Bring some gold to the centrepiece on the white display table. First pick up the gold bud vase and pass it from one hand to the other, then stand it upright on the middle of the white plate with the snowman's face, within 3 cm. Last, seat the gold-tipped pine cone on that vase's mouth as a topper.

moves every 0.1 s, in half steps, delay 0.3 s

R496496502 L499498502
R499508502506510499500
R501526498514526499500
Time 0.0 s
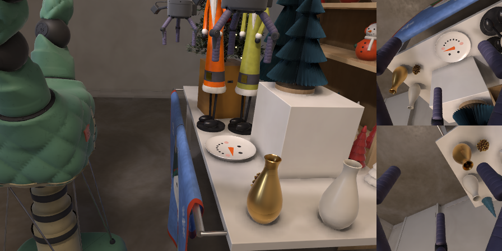C523 R526523388500600500490500600102e438457393 L493531502500600500490500600102e414446532

R505554494525546498500 L496496502
R509576489535564495500
R512584489543576499500
R510580490547582500500
R514576493550582505500
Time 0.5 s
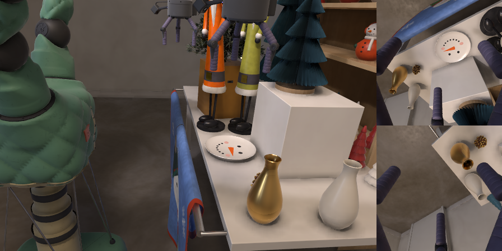C523 R527529387501600509506491599102e439458391 L493531502500600500490500600102e415446532

R514574496552582506500
R515574497554580510500
R517574498555578515500
R518572500557576519500
R522572502559574520493
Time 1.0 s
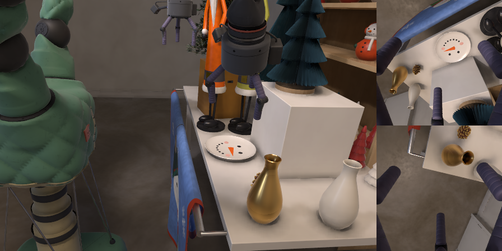C523 R530546385512592538559462572102e440464383 L493531502500600500490500600102e414446532

R523570503561570524500
R525568505564566527486 L497498503
R526564506567562529500
R526564509568560530500
R528560510569556533500
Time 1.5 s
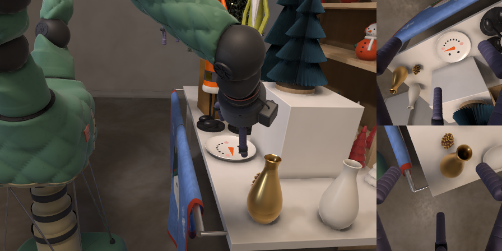C523 R535562385527573563589456513096e444475374 L493531502500600500490500600102e414446532

R530560511572552536500
R531554513574546535500
R531554515577542535500
R533552517579538536500
R536554519580532538500
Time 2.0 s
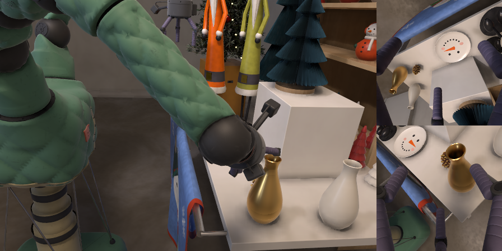C523 R541575387541546578591487460088e450492367 L493531502500600500490500600102e414446532

R534548518573526534500
R529540516562520528500
R518524512543514517500
hold
hold
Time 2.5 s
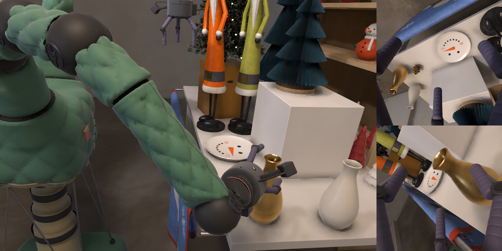C523 R548587390553514584575538446088e457516364 L493531502500600500490500600102e414446532

R499496502
R497496500500500500500
hold
hold
R509496518500500500496
R520498535500500500491
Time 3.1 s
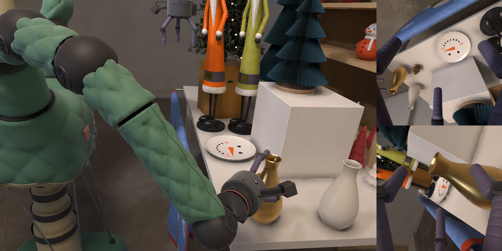C523 R550589391556505583570550449088e458524365 L493531502500600500490500600102e414446532

R532500552
R535500558500500500487
R535500555
R530498548
R519498531
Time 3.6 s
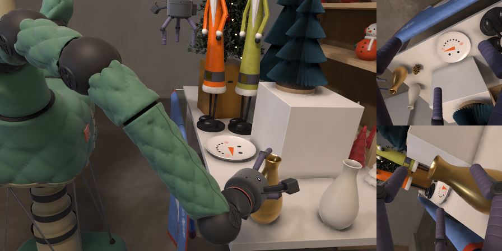C523 R553590395556505583570550449088e460525367 L493531502500600500490500600102e414446532

R509496518
hold
hold
hold
hold
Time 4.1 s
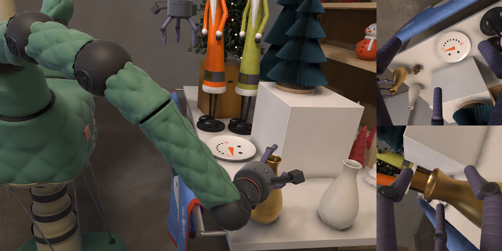C523 R559590404556505583570550450075e464527372 L493531502500600500490500600102e414446532

hold
R496494502
R495492503
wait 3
R497496503498500499460
R497496503498500499460
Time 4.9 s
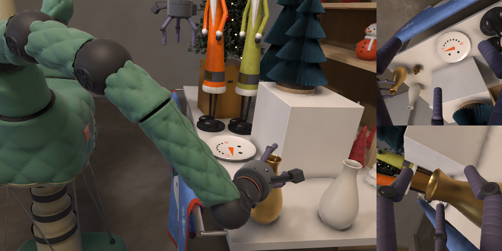C523 R559590404556505583570550449075e464526372 L493531502500600500490500600102e414446532

R497496503500500500460
R499496502500500500500
hold
R497496500500500500460
R496496502500500500460
R496494502500500500490
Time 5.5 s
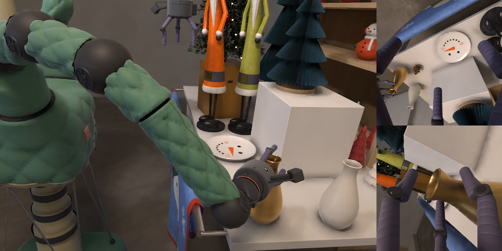C523 R559590404556505583570550449055e464526372 L493531502500600500490500600102e414446532

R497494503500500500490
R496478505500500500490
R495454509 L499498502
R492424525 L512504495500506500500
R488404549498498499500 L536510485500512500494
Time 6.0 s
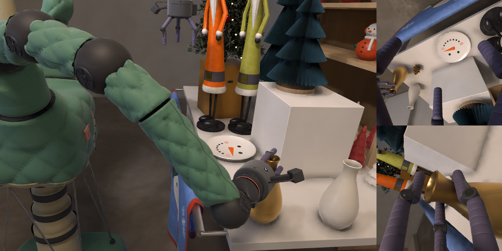C523 R559590404556505583570550449043e464526372 L493531502500600500490500600102e414446532

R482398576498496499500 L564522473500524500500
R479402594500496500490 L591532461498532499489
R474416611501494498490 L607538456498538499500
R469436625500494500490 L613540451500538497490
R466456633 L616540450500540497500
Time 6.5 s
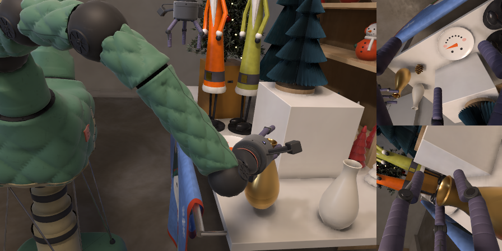C523 R557575412556506583570550449046e462511374 L500534499499600500499500600102e420448530

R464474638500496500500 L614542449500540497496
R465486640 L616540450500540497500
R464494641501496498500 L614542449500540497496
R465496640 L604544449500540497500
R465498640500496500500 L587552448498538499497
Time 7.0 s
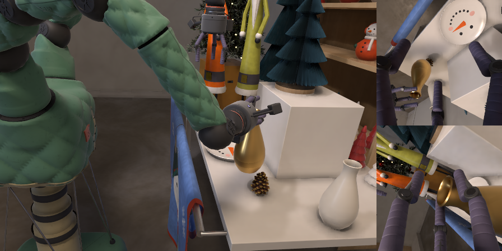C523 R551565438554506584571550451047e460495383 L524543489499600500526500596084e441461519

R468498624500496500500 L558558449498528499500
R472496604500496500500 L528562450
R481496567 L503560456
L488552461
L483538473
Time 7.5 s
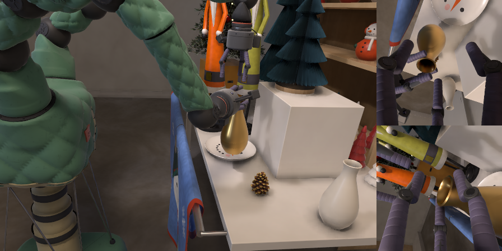C523 R544565466552506585572550453046e462491396 L543554478498600500550501587077e459483505

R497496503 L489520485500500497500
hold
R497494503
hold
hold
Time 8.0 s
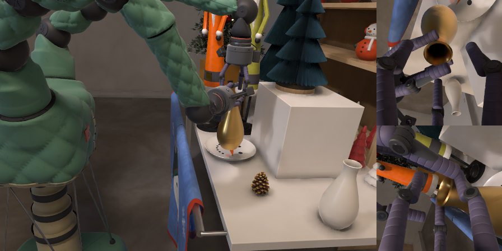C523 R543565472551505586573550453046e463491400 L543563471500600500551500586077e461487501

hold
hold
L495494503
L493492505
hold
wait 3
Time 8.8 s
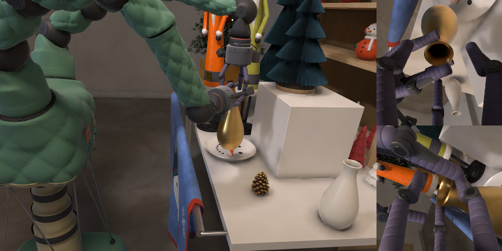C523 R543565472551505586573550453046e463491400 L542563472500600500551500586077e461487502

R498514499
R499534492
R500554472
R504562449
R504558439
R504554441
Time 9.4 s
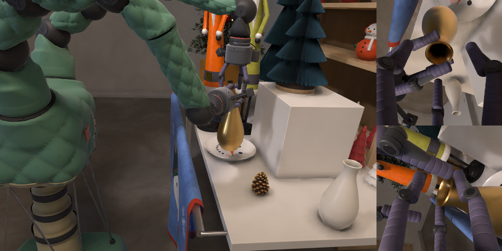C523 R543567471551505586573550453046e464492400 L542562472500600500551500586077e460486502

R502546460
R501540480
R498530496
R497522500
R496512502
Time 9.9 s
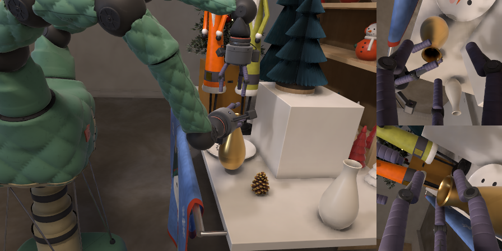C523 R544580461551505586573550454046e466503394 L542562472500600500551500586077e460486502

hold
hold
R497498503
hold
hold
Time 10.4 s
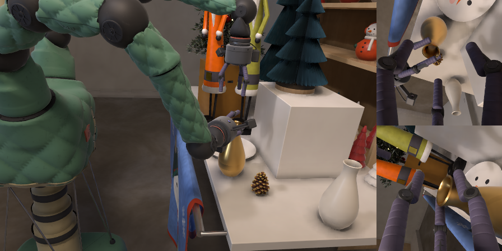C523 R544585460551505586573550453046e468508394 L542562472500600500551500586077e460486502

R497498503500500500512
hold
hold
hold
hold
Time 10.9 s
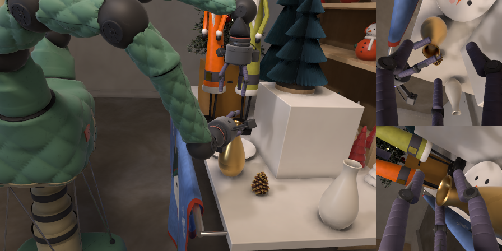C523 R544585460551505586573550453045e468508394 L542562472500600500551500586077e460486502

hold
R497502500
R498512499
R498522499
R498526499
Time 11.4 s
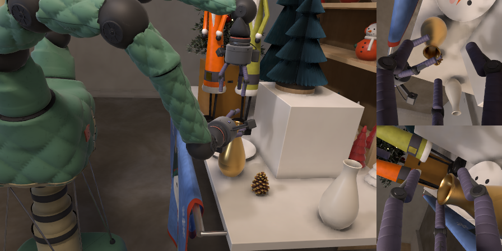C523 R544586460551505586573550453058e468508394 L542562472500600500551500586077e460486502

R497522500
hold
hold
hold
R499498502500500500460
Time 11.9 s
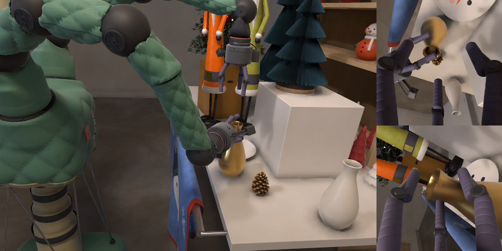C523 R544590459551505586573550454058e469512394 L542562472500600500551500586077e460486502

R499498502500500500460
R499496502500500500460
hold
hold
R496496502500500500460
R496496502500500500490
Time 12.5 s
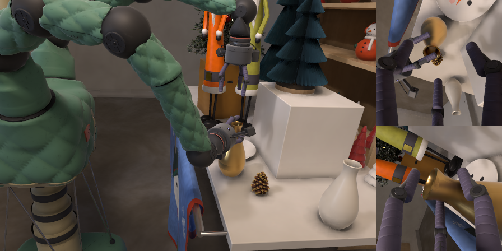C523 R544591459551505586573550454054e469513394 L542562472500600500551500586077e460486502

R496496502500500500490
R497486503500500500490
R497466503
R497446513
R496432527
R491430549
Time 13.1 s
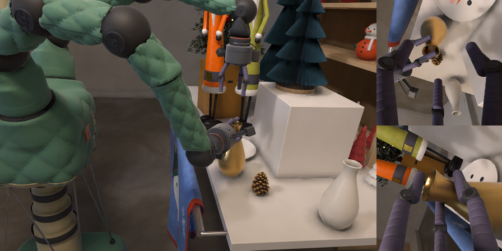C523 R544591459551505586573550453043e469512394 L542562472500600500551500586077e460486502

R489434566
R488434565
R491432549
R493430528
R494434513
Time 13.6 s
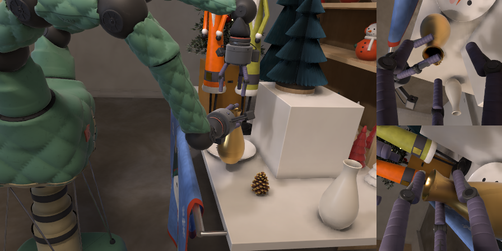C523 R543579466551505586573550453043e467502397 L542562472500600500551500586077e460486502

R498446506
R497466503
hold
hold
hold
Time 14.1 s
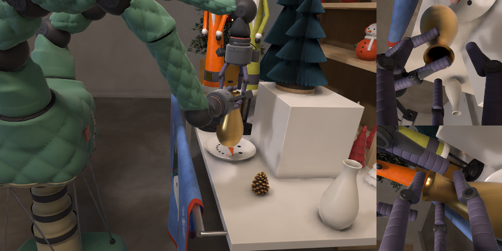C523 R542567472551505586573550453043e463492400 L542562472500600500551500586077e460486502

L496496502500500500460
L496496502500500500460
L496496502500500500460
hold
L497498503500500500460
L497498503500500500460
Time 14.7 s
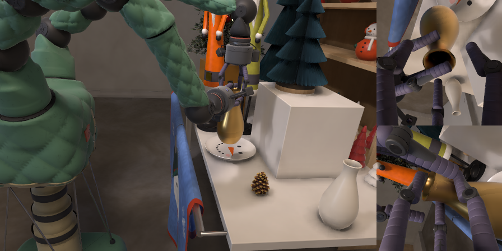C523 R542565472551505586573550453043e463491400 L542562472500600500551500586077e460486502

L497498503498500499460
L499498502498500499490
L497496500498500499490
L497496500500500500490
hold
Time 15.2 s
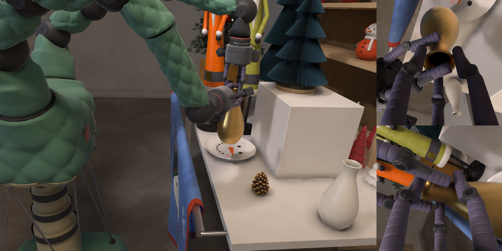C523 R542566472551505586573550453043e463491400 L542563472500600500551500586041e460487502

hold
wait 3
R496496505500498500532
hold
hold
hold
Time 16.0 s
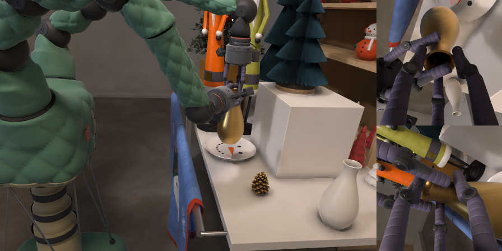C523 R542565472551505586573550453043e463491400 L542562472499600500551500586041e461487502

L497494503
hold
hold
hold
R493498489496500499500 L499494507
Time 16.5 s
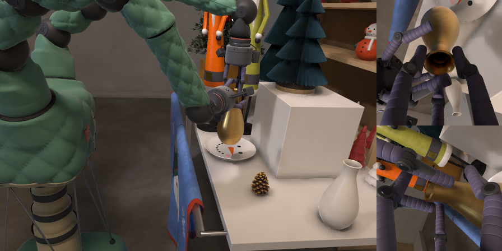C523 R542565472551505586573550454075e463491400 L542563472499600500551500586041e461487502

R487502469490498497500 L506494515
R486512447471494491500 L511494527
R495528434446490484500 L517496540
R507538428428478480500 L519500552
R514546426423464483500 L520506561
R520552428425452487500 L518510566
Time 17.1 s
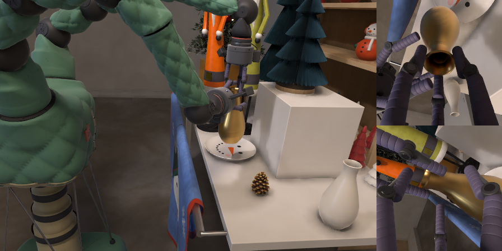C523 R541567467549512586575544451075e462490398 L544563474499600500551500586041e461488502

R524558429425446490500 L515514567
R526562431426444489506 L509518567
R526566434426444486500 L508522566498500499500
R528570438426442480513 L503528565
R531572443427442476500 L504534561
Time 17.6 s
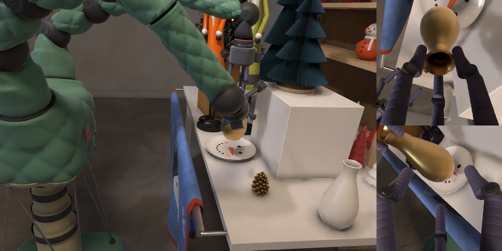C523 R545578452529551581592509462075e462487394 L548566486499600500551500586041e463491508

R532572449425442472500 L502542551
R533570454426444467500 L501548537
R534570458427442469500 L498546522
R537574461429440476500 L497534510
R536574465433442484500 L496522505
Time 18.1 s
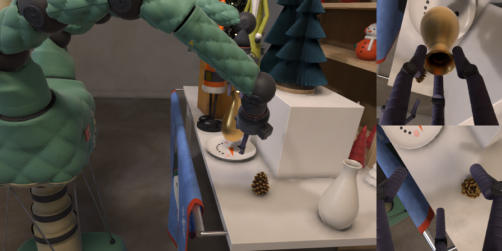C523 R552593439512584553599484504088e469494399 L549573499500600499551501586041e464493515

R531566471442450491500 L496510502
R522550479455462494500
R512526489473478498500
hold
L497494500
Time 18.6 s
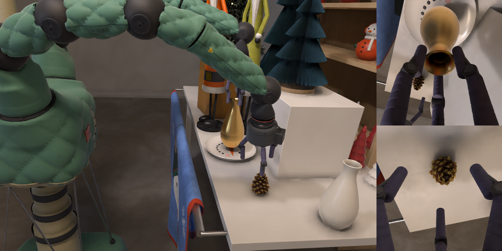C523 R560608431511598516585482550088e476505410 L550581500500600499551501586041e465497516

R496498502
hold
hold
hold
hold
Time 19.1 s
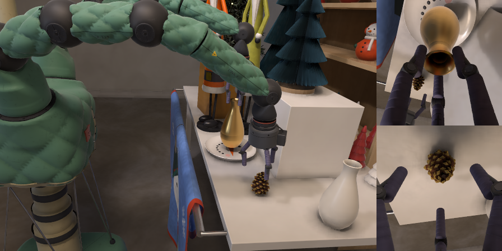C523 R562611430511599508581486557088e477509413 L550581500500600499551501586041e465497516

R494498501 L496492499
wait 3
R500516503 L496502502
R503540503498500499495 L496510502
R506562505 L496518502
R508570506498500499492 L496520502502500501500
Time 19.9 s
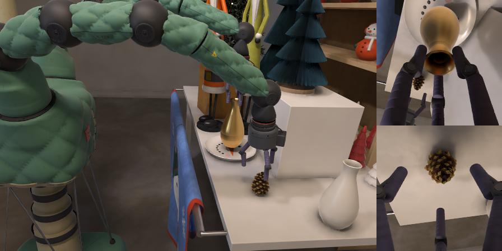C523 R561611430511599508581486557088e477509413 L549580500500600499551501586041e465497516

R508568506 L496518502
R503560505501500498500 L496516502
R500538503 L496510502
R499518502
hold
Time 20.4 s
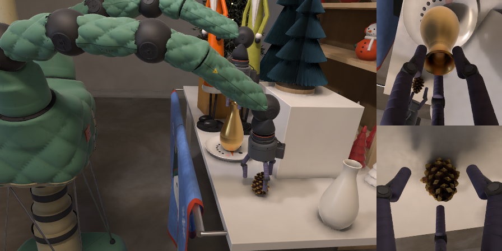C523 R563623431511599508581487557080e479520415 L549585500499600500551500586041e466499516

hold
hold
hold
hold
L496500502
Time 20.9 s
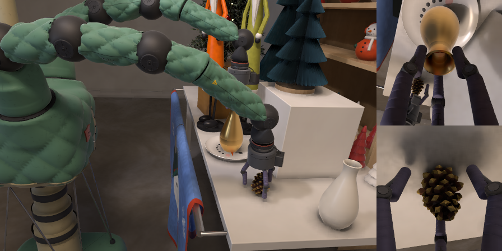C523 R564628431512599508581486557080e480525416 L549586500499600500551500586041e466500516

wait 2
R497496500500500500460 L496500502500500500539
R497496500500500500460
R497496500500500500460
L496500502
R496494502500500500460
R496494502500500500460
R496496502500500500490
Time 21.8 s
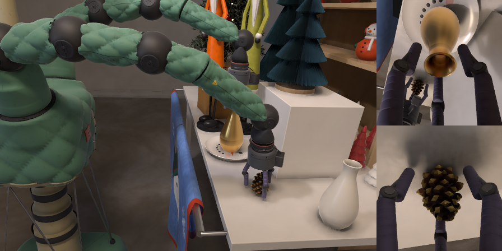C523 R564628431511599508581486557064e480526416 L549587500499600500551500586065e466500516

R497496500498500499490
R496482502498500499490 L497484500
R497456503 L496462502
R495422512500500500500 L486436507
R494392523 L466418519
R488376539 L441420534
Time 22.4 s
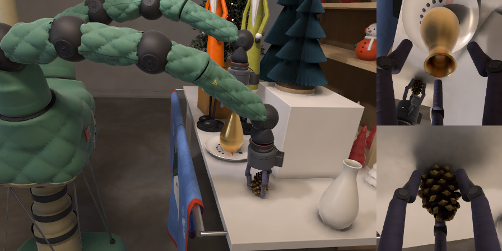C523 R563628431512599508581486557051e480525416 L549586500499600500551500586080e466500516

R485370555 L417438551
R485372563 L402456562500500500500
R484372567 L394470566
R485374568 L393472567
R484376570 L392472569
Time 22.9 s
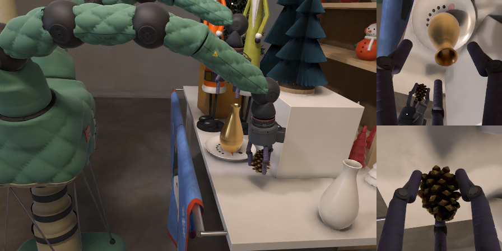C523 R563608437512599508581486557051e477508417 L542573505500600500551500586080e459485521

R483382577 L393472567
R480392587 L393474567
R479408602 L403476558
R476430615 L419480548
R475452625 L445484532
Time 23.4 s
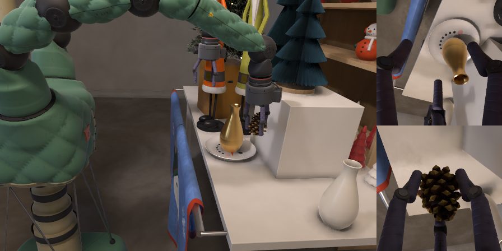C523 R560583451512599508581486557051e473493423 L520567518500600500551500586080e442467534

R474476632
R472494635 L488494505
R472506635
R472510622
R477508600
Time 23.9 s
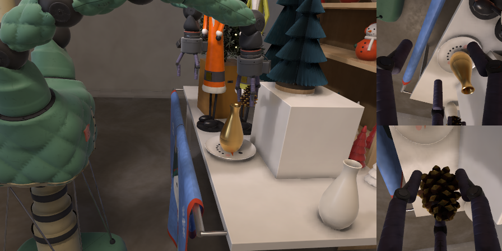C523 R555569475511599508581486557051e469488436 L505564527500600500551500586080e430459540

R484504570
hold
hold
hold
R497498497
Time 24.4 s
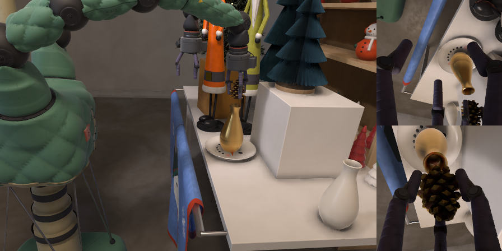C523 R550571498511599507581486557051e468493450 L505564528500600500551500586080e430459540

R497498497
hold
hold
R498496496
R498496493 L500496497
hold
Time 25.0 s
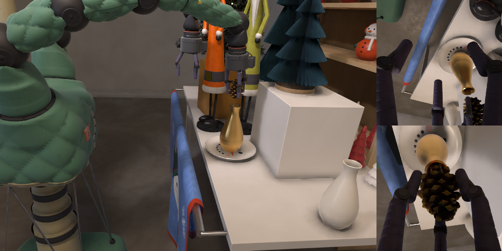C523 R550572500511599508581486557051e468493451 L505564528500600500551500586080e430459540

hold
L498496496
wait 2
R498512499
R498528499
R498536499
R497530497
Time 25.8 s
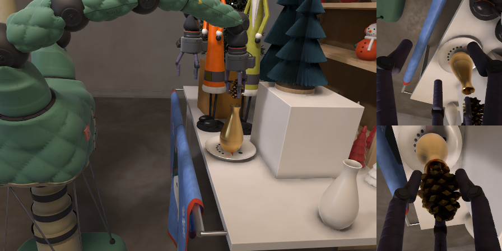C523 R550572500511599508581486557051e468493451 L505564527500600500551500586080e430459540

R496522499
R496516499
R497510497
hold
hold
